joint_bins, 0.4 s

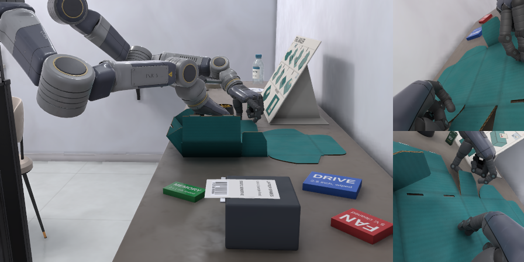R joints 33 59 -89 82 61 -48 2, 530 -24 15, -1 5 -100, 67 74 3, 96, tips 15 -10 123, 23 106 124, 6 106 125, -10 40 66, -22 39 60. L joints 38 53 -66 53 97 -48 -65, 645 156 17, 21 -27 -94, -58 74 -34, 30, tips 16 -16 107, 16 -78 107, 6 -44 74, -10 -40 66, -22 -39 60. Torso joints 623. Base. Camera 591 -1119 342, -8 96 -26, 100 8 -1

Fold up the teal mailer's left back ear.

128 128 128 128 128 128 128 255 128 128 128 128 128 128 128 128 128 128 128 128 128 128 128 114 143 118 138 108 131 171 79 128 128 128 128 128 128 128 128 128 128 128 128 128 128 128 128 128 128 128
